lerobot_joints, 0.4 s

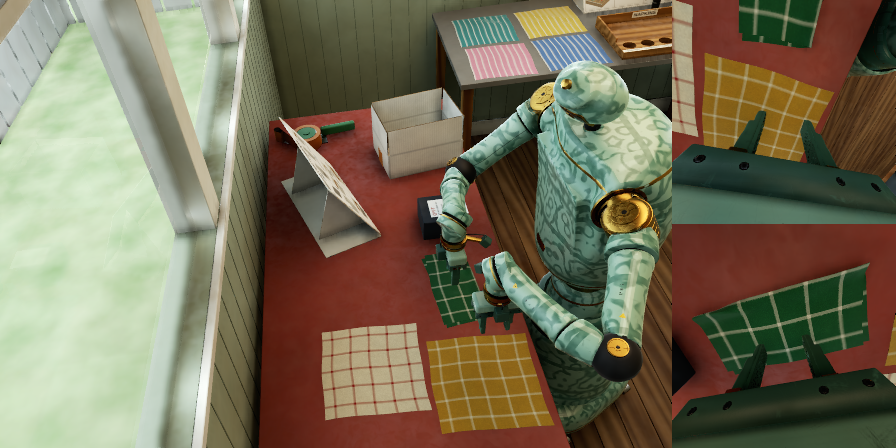R joints 61 3 -68 94 104 -139 -50, 412 38 55, 0 0 -100, -1 100 0, 50. L joints 72 67 -72 133 115 -112 10, 362 270 111, -1 -1 -100, -100 0 1, 50. Torso joints 297. Base. Camera 696 1115 1353, 1 -72 -70, -99 9 -11
{"right_j1.pos": 61.0, "right_j2.pos": 2.7, "right_j3.pos": -68.1, "right_j4.pos": 94.1, "right_j5.pos": 104.4, "right_j6.pos": -138.6, "right_j7.pos": -50.0, "right_grip.pos": 45, "left_j1.pos": 72.0, "left_j2.pos": 66.8, "left_j3.pos": -72.2, "left_j4.pos": 132.6, "left_j5.pos": 114.8, "left_j6.pos": -111.8, "left_j7.pos": 10.5, "left_grip.pos": 45, "t1.pos": 296.9, "forward.pos": 0.0, "left.pos": 0.0, "turn_left.pos": 0.0}

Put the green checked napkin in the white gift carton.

{"right_j1.pos": 54.8, "right_j2.pos": 2.0, "right_j3.pos": -66.8, "right_j4.pos": 92.4, "right_j5.pos": 96.0, "right_j6.pos": -136.5, "right_j7.pos": -57.1, "right_grip.pos": 46, "left_j1.pos": 72.1, "left_j2.pos": 66.8, "left_j3.pos": -72.2, "left_j4.pos": 132.7, "left_j5.pos": 114.8, "left_j6.pos": -111.8, "left_j7.pos": 10.5, "left_grip.pos": 45, "t1.pos": 296.5, "forward.pos": 0.0, "left.pos": 0.1, "turn_left.pos": 0.0}
